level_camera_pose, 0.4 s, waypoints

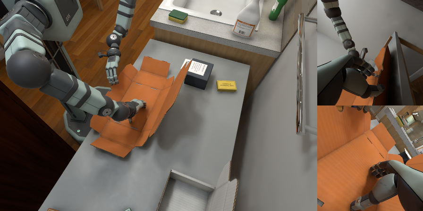R -102 758 443, 2 100 1, 43 -2 90, 79, tips 12 -6 104, 18 88 104, 4 82 106, -10 85 102. L -206 705 584, 17 79 -59, 7 58 81, 35, tips 16 -14 105, 18 -61 105, 3 -61 105, -10 -61 102. Base. Camera 773, 0 84 54, 100 0 0
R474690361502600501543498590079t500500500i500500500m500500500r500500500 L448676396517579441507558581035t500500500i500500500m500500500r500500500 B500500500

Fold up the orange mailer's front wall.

R474693360498600497543503590080i500497502m497514500 L460673391504585447510552585027t494492499
